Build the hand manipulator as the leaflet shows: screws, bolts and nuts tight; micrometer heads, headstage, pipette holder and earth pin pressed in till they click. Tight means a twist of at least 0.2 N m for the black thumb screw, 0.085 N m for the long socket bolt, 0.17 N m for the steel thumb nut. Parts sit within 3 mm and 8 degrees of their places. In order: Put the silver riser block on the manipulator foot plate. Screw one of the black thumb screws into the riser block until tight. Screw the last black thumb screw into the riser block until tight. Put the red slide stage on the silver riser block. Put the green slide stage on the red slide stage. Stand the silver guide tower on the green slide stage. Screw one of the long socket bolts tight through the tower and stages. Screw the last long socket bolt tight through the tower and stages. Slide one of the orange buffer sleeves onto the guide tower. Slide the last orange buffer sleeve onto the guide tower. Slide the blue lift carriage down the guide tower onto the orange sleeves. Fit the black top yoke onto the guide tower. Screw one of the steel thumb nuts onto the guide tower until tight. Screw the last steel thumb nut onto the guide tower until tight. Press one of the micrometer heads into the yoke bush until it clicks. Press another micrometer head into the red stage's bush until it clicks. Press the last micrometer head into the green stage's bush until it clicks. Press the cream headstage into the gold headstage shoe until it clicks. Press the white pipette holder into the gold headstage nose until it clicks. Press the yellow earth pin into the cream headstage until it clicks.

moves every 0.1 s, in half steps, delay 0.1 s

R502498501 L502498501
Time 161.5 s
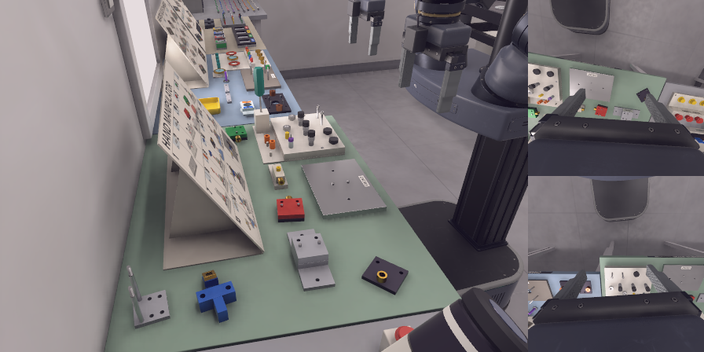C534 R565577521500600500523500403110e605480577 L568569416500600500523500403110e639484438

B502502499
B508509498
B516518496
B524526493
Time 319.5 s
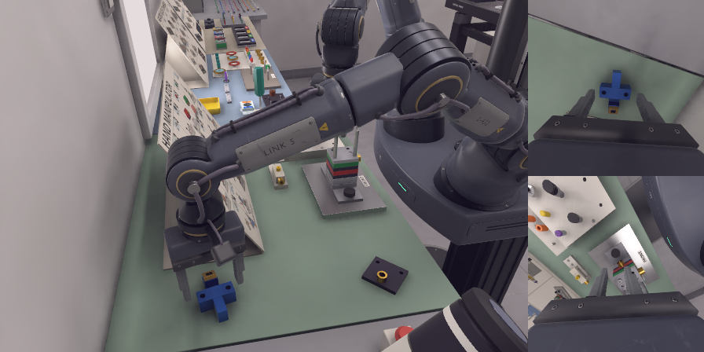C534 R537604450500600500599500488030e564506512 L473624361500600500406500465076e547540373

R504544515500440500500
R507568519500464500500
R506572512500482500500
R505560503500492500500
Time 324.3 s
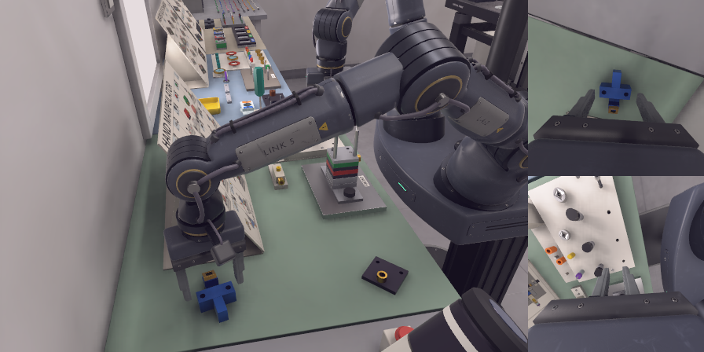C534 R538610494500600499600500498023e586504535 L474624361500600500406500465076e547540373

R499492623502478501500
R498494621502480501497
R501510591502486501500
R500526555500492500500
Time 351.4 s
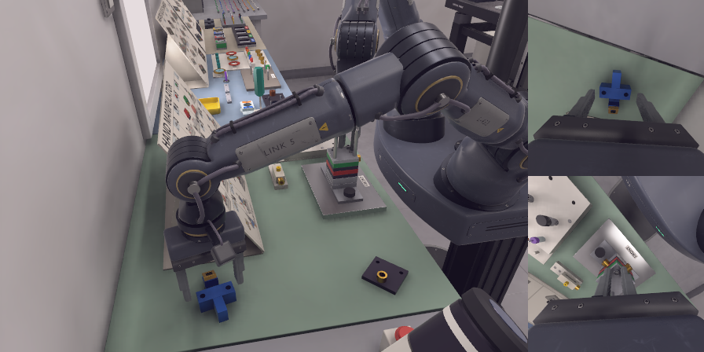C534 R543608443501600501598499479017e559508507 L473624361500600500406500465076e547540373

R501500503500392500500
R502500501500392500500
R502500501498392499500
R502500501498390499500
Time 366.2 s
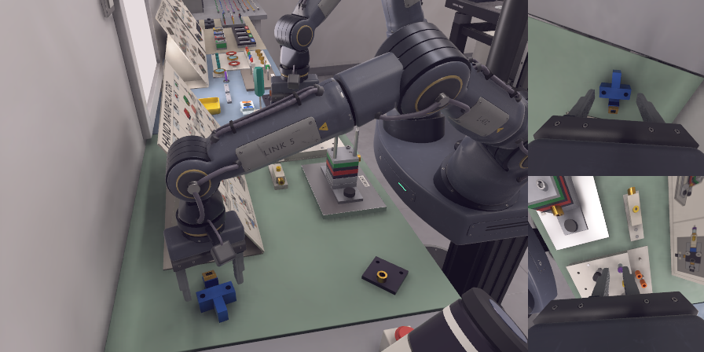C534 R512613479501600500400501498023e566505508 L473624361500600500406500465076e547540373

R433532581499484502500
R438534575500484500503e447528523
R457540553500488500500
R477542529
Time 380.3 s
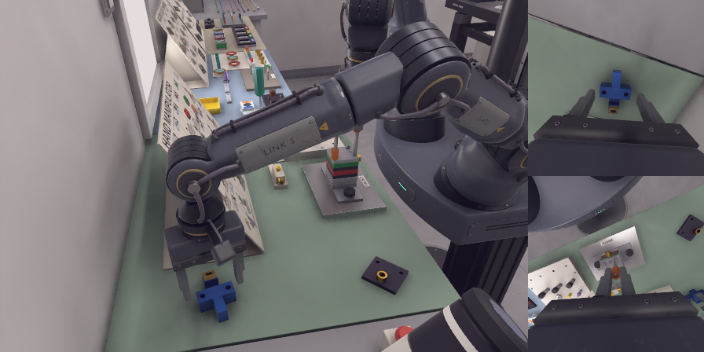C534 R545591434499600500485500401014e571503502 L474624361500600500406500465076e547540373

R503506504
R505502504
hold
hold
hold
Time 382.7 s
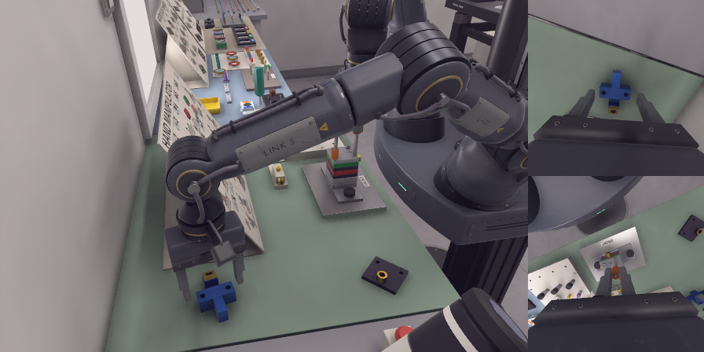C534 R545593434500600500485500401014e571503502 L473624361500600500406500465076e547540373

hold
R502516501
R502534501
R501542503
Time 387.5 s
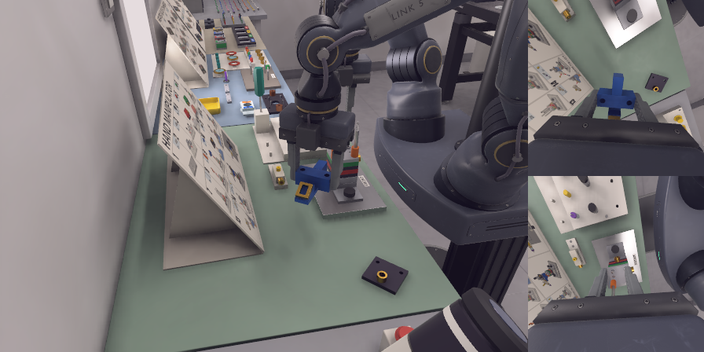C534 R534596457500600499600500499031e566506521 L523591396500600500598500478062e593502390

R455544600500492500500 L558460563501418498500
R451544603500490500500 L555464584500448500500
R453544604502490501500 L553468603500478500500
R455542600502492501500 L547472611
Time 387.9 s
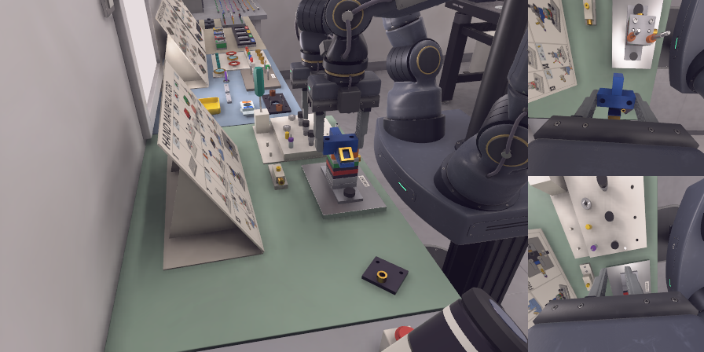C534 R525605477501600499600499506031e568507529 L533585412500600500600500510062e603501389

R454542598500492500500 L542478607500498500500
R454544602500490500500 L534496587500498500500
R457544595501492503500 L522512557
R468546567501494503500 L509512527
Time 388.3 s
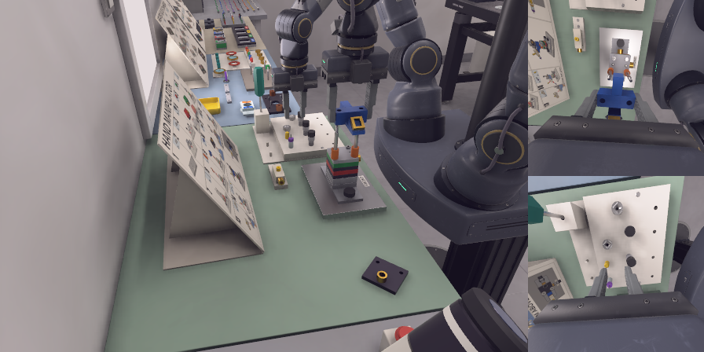C534 R514615499500600499599500512031e566509534 L540585431500600500599500511062e603500392

R483544536
R495528515 L503498499
hold
L503498499
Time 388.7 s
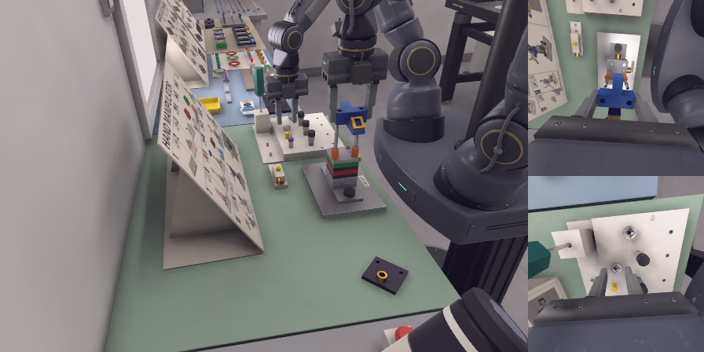C534 R513621503500600499599500513031e563511536 L540585431500600500599500511062e603500392

R501498498
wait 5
R502498496 L501498498
hold
hold
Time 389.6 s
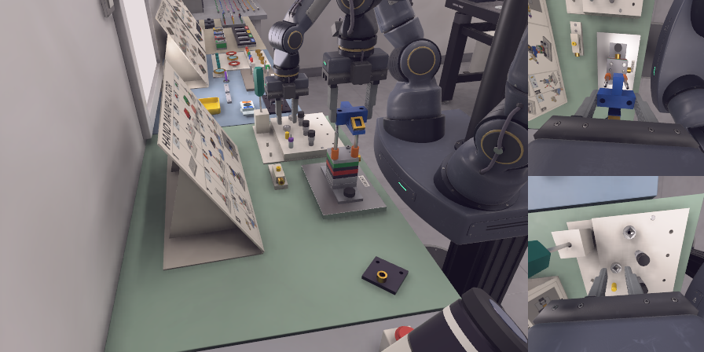C534 R513621502500600500599500513031e563511535 L540585431500600500599500511062e603500392

L503500499
hold
hold
L502500505
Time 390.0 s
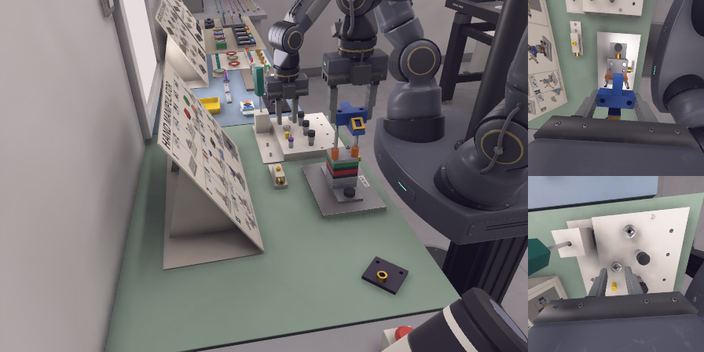C534 R513621502500600500599500513031e563511535 L540585431500600500599500511062e603500392

L501502512
L502504514
L502504514
L503506508
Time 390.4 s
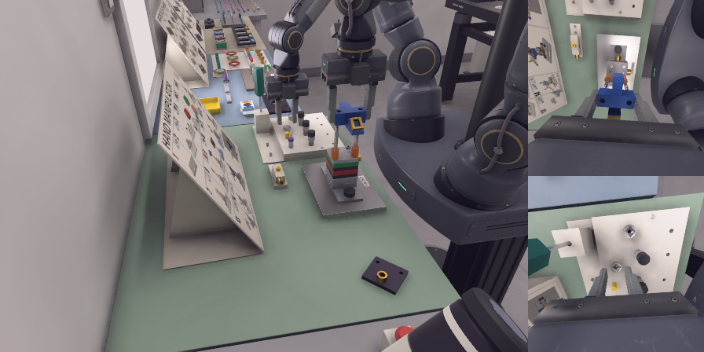C534 R513621502500600500599500513031e563511535 L540586434500600500599500511062e602500394

L502510501
L501520498
L503526499
L502522501
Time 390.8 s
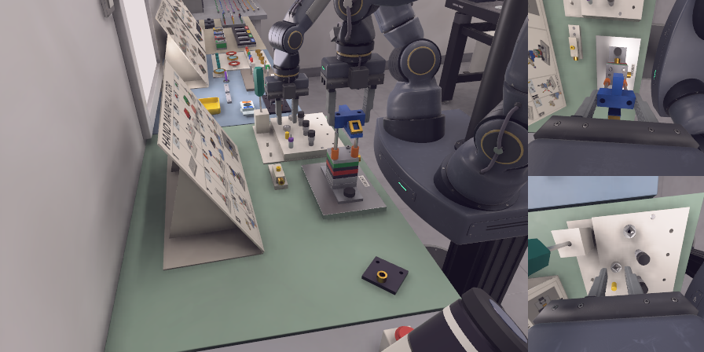C534 R513621502500600500599500513031e563511535 L540590434500600500599500511062e600500395

L503512499
L503508499
L503506499
L503504499
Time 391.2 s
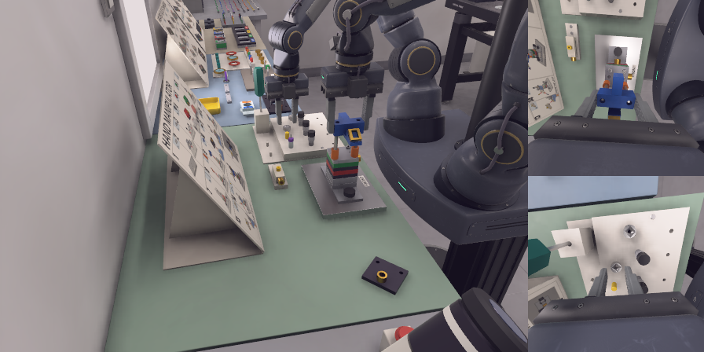C534 R513621502500600500599500513031e563511535 L540593434500600500599500511062e599500396

hold
hold
hold
L502514501
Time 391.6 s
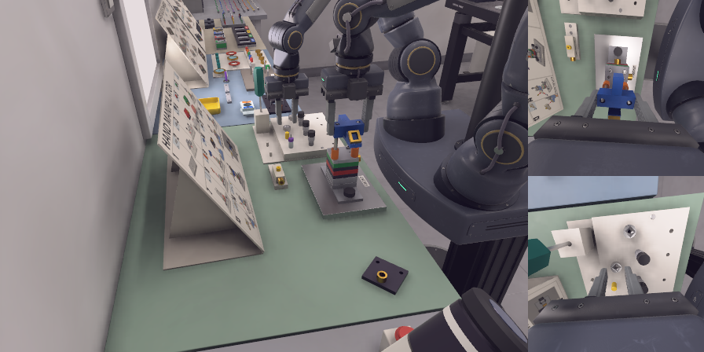C534 R513621502500600500599500513031e563511535 L540593434500600500599500511062e599500396

L502530501
L503534499
L503528499e490500517
L503520499
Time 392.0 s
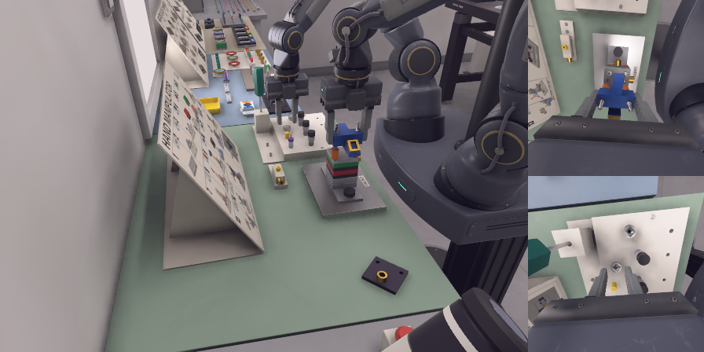C534 R513621502500600500599500513031e563511535 L540601434500600500599500511062e597500399

L503512499
L503504499
hold
hold
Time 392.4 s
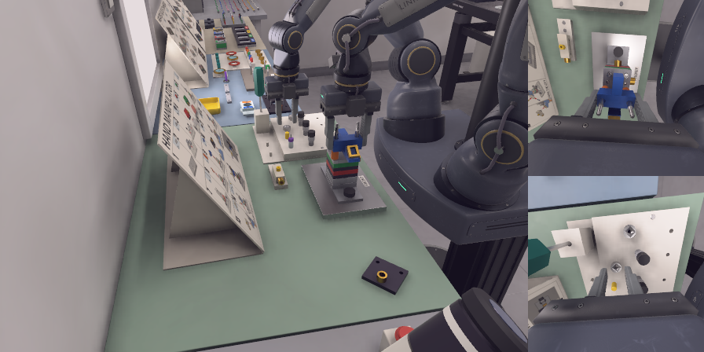C534 R513621502500600500599500513031e563511535 L540602434500600500599500511062e596500400

L503502499500500500510
L503502499500500500508
hold
hold
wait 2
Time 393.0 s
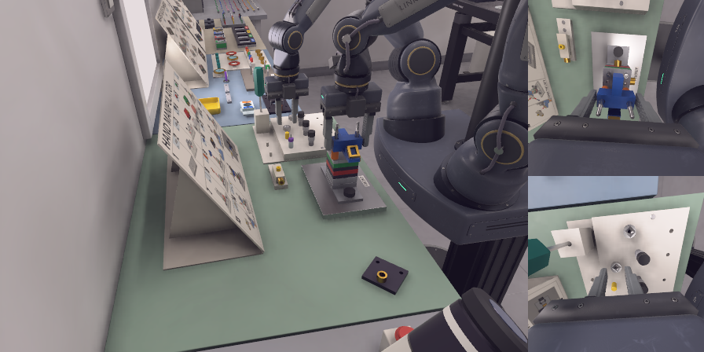C534 R513621502500600500599500513031e562511535 L540602434500600500599500511070e596500400

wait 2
L502466501
L500438500500502500500
L501436498500520500500
L503456495500544500500
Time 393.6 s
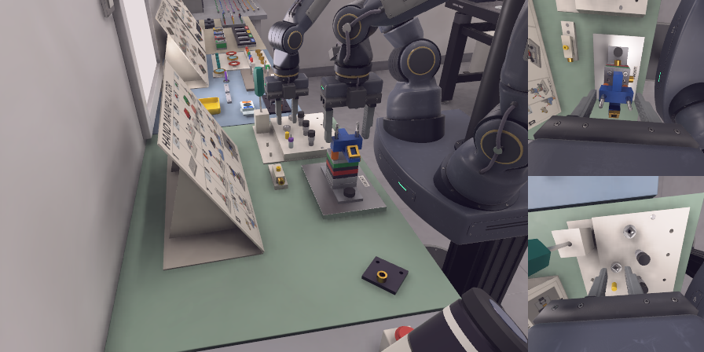C534 R513621502500600500599500513031e563511535 L540594434500600500600500509070e600500396

L503468495500568500500
L503476495500588500500
L503480495500596500500
L501478494500598500500
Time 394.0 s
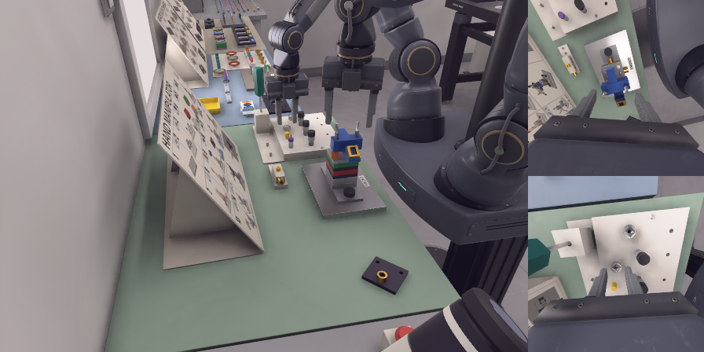C534 R513621502500600500599500513031e563511535 L540587433500600500586500448070e601500393

L503478493500600500500
L503478493500600500500
L503480495500598500500
L503480493500600500503
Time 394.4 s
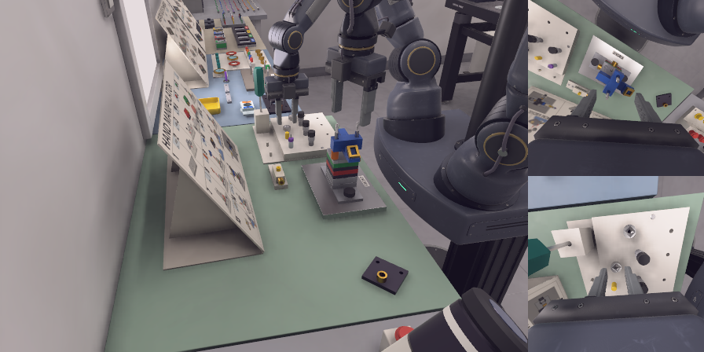C534 R513621502500600500599500513031e563511535 L540583431500600500537500407070e602501390

L503484488500598500500
L504492482498592499500
L505506467498574499500
L508522451500550500500
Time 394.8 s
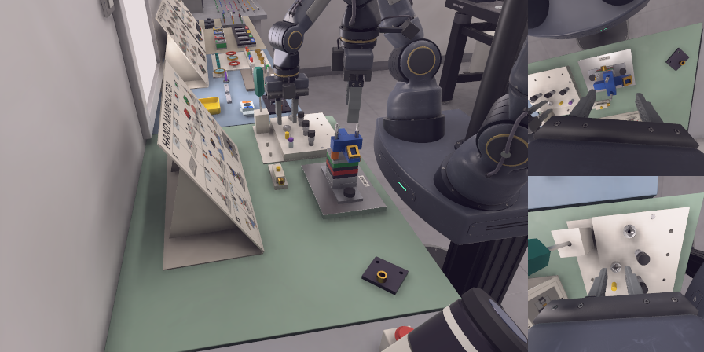C534 R513621502500600500599500513031e563511535 L541581427500600500465500406073e604501387

L511542430502530501500
L512558415500516500500
L513564407499510502500
L512566404499510502500
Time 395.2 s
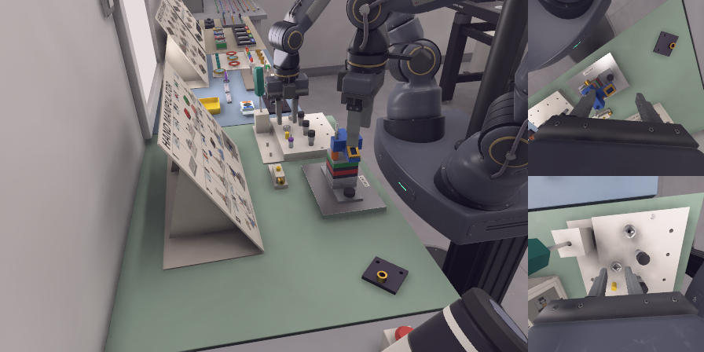C534 R513621502500600500599500513031e563511535 L542591413500600500451500413073e609503382

L515568403500510500500
L513566407498510499500
L513566407497512501500
L513566407499512502500
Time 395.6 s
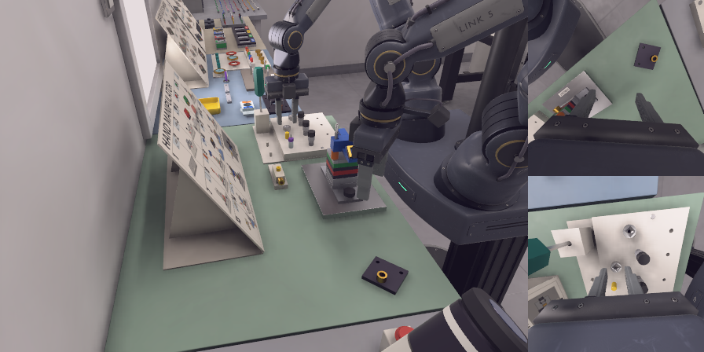C534 R513621502500600500599500513031e563511535 L545607390500600500443500418073e608503381

L512568404500510500500
L513564413498508499500
L509560435497506501500e444506502
L506552465499504502500e447508504
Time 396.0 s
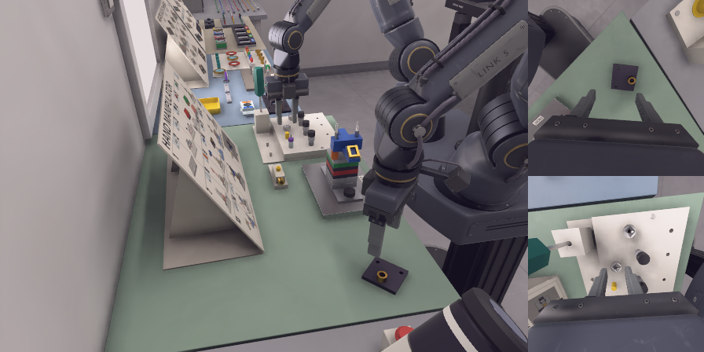C534 R513621502500600500599500513031e563511535 L547620373501600500438501421073e598504381

L502532487
L501510498
hold
hold
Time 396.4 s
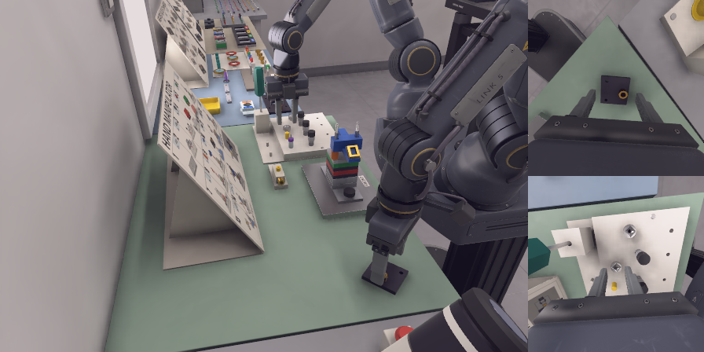C534 R513621502500600500599500513031e563511535 L548626371500600500437500422073e594505381

hold
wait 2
L504512502
L503526504
L503532504
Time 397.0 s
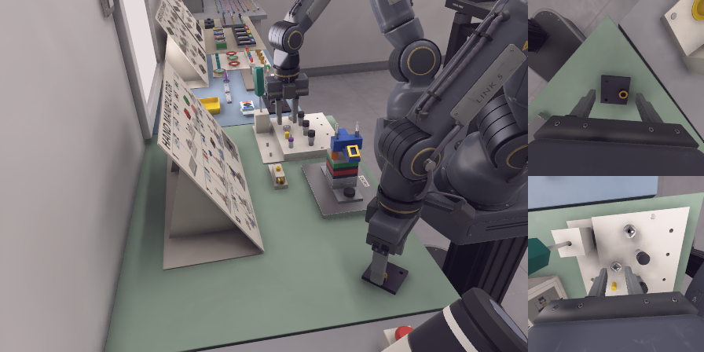C534 R513621502500600500599500513031e563511535 L548628371500600500437500422073e591505381

L502528501
L502516501
L502504501
hold
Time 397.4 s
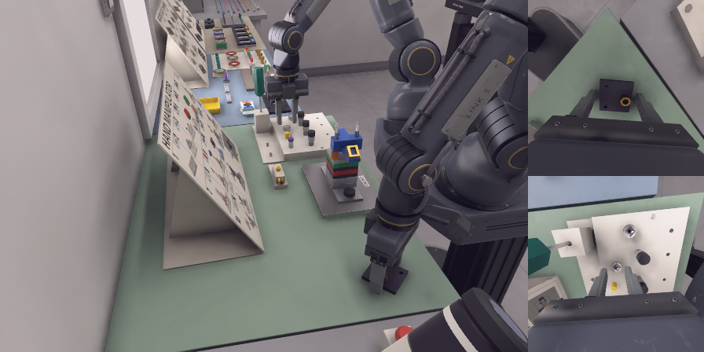C534 R513621502500600500599500513031e563511535 L548633371500600500437500422073e587507381

L502500501498500499460
L502500501498500499460
L502498501500500500460
hold
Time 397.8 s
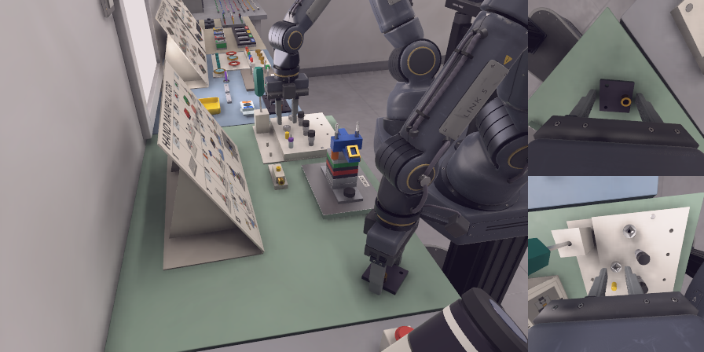C534 R513621502500600500599500513031e563511535 L548633371500600500437500422068e586507381

hold
L502500501500500500460
L502500501500500500490
L502500501500500500490
L502500501500500500490
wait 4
L502486501
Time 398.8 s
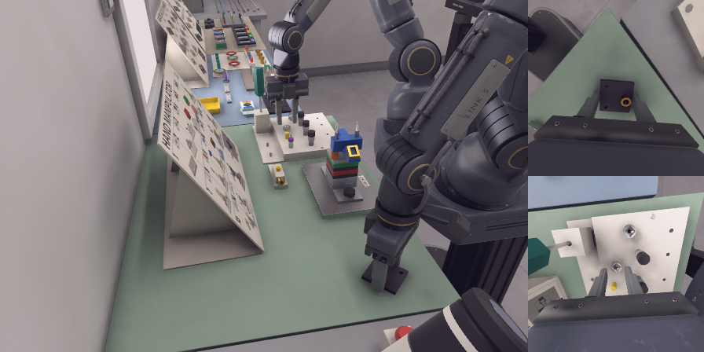C534 R513621502500600500599500513031e563511535 L548633371500600500437500422057e587507381

L500470504500504500500
L499448521500524500500
L499432544500548500500
L497424567500570500500
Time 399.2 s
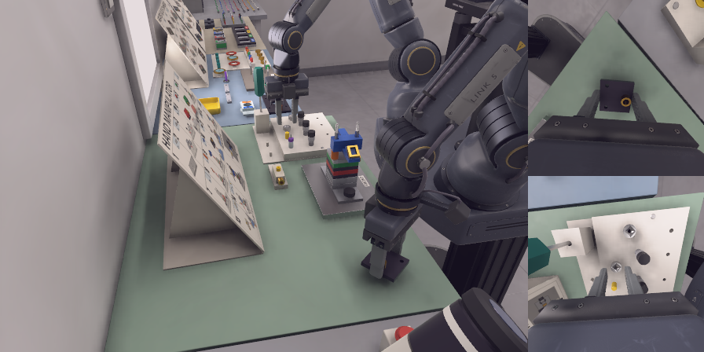C534 R513621502500600500599500513031e563511535 L547623376500600500425500434057e597504382

L494422582500584500500
L494424588500592500500
L493426585503592499500
L493426585503592499500
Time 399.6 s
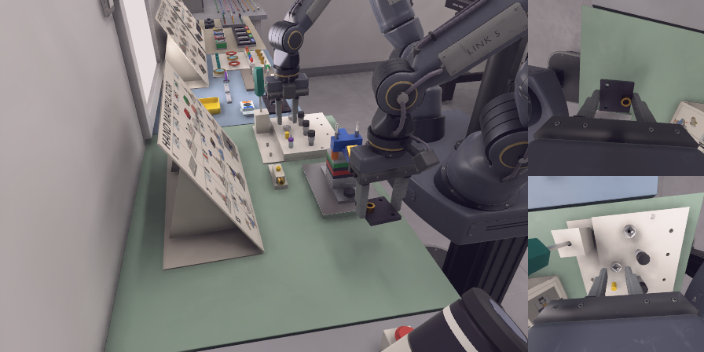C534 R513621502500600500599500513031e563511535 L546607394500600499400500494057e609503381

L494426583502590501500
L495424586502592501500
L495426589501592498500
L494436588501590498500
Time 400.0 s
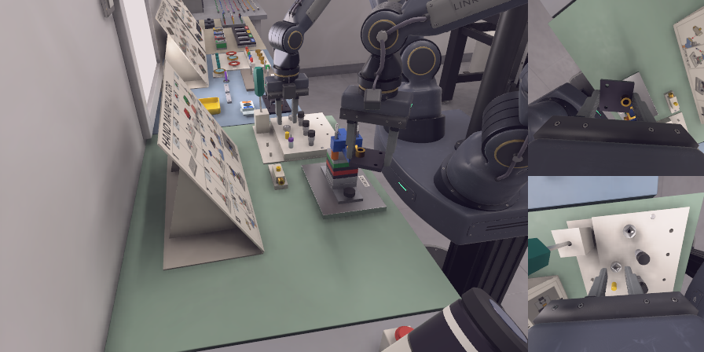C534 R513621502500600500599500513031e563511535 L545591411500600500418500558057e611503381

L494444592502592501500
L495464595502588501500
L494484597500582500500
L495506575500562500500
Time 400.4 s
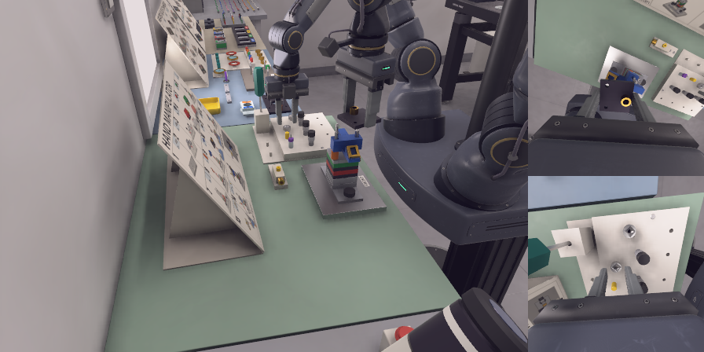C534 R513621502500600500599500513031e563511535 L543583432500600500471500596057e602502386

L497520547502538501500
L500518522502518501500
hold
hold
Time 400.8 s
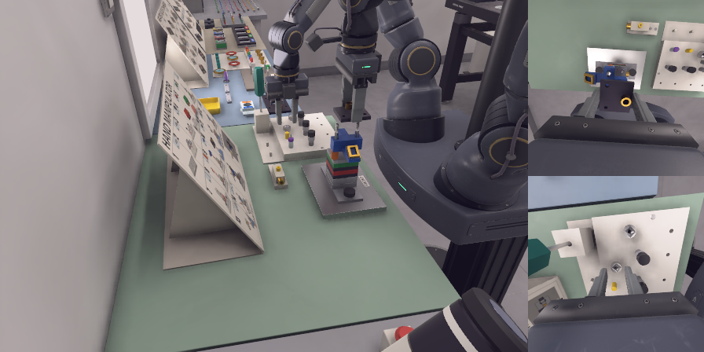C534 R513621502500600500599500513031e563511535 L542586439500600500489500599057e598502389

hold
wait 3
L495500497
L488502497
L486504496
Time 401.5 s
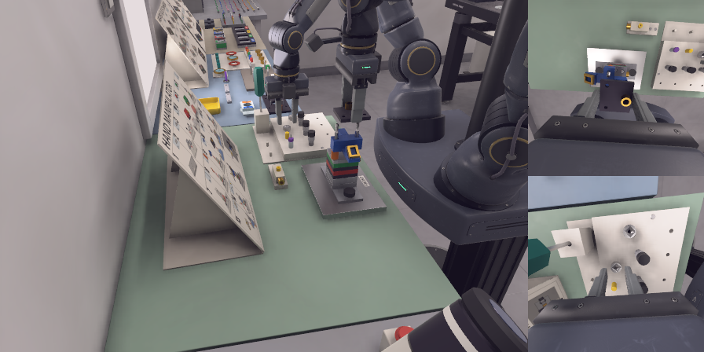C534 R513621502500600500599500513031e563511535 L541586438500600500489500599057e597502390

L488504497
L494506499
L500508500
L503510499
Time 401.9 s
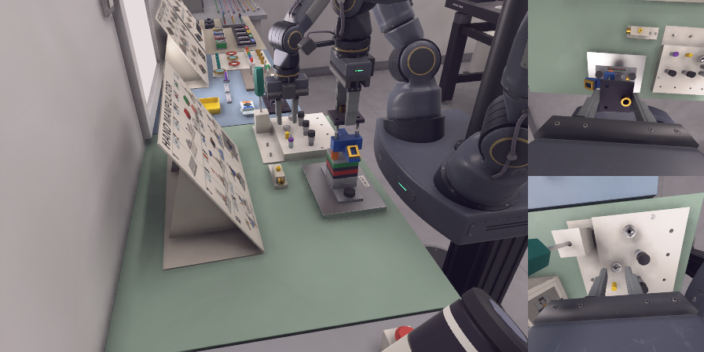C534 R513621502500600500599500513031e563511535 L539588438500600500489500599057e595502390

L503510499
hold
L503502499500502500500
hold
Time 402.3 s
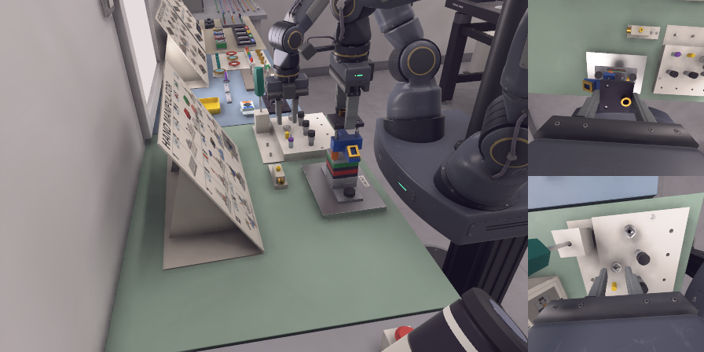C534 R513621502500600500599500513031e563511535 L539589438500600500489500599057e595502391

hold
L503504499
L503510499
L500514500
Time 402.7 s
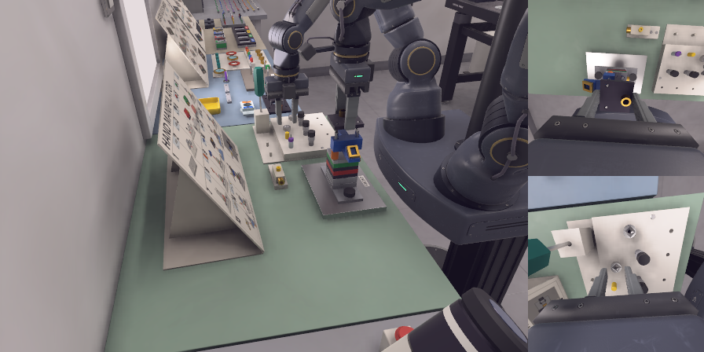C534 R513621502500600500599500513031e563511535 L539590438500600500490500599057e594502391

L500514500
L503508499
L503502499
hold
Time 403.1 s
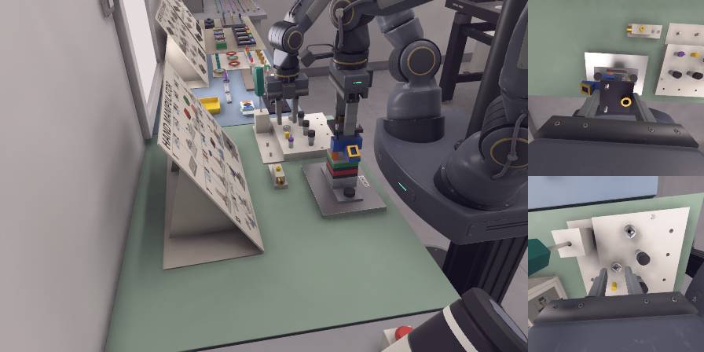C534 R513621502500600500599500513031e563511535 L539593438500600500490500599057e593502391

hold
R502522501 L503500499500500500510
R502540501500500500469 L503500499500500500509
R504530502
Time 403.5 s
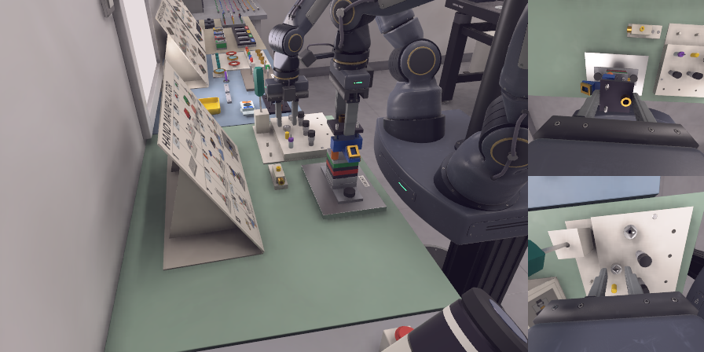C534 R513626502500600499599500513031e560513535 L539593438500600500490500599062e594502391

hold
R503500499
hold
hold
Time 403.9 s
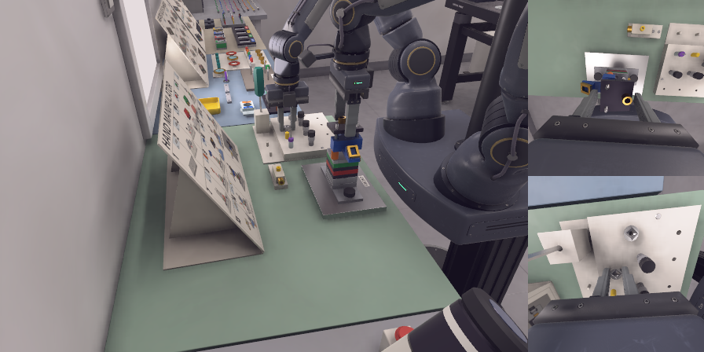C534 R513626503500600500599500513021e559513535 L539593438500600500490500599066e593502391

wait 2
R500486500 L502478501
R503470495 L501458494500496500496
R508450473500498500500 L499456464502476501500
R514438447 L498468430500452500490
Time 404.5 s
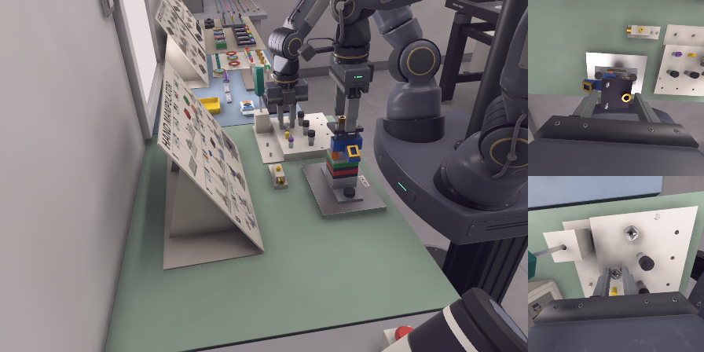C534 R513622502500600499599500513021e562511535 L539587437500600500487500599064e597502389

R520438425500498500500 L496486401500432500500
R522438411500498500500 L495496385500420500494
R522440407 L495500380500416500500
R525442406500498500500 L494502378498414499495
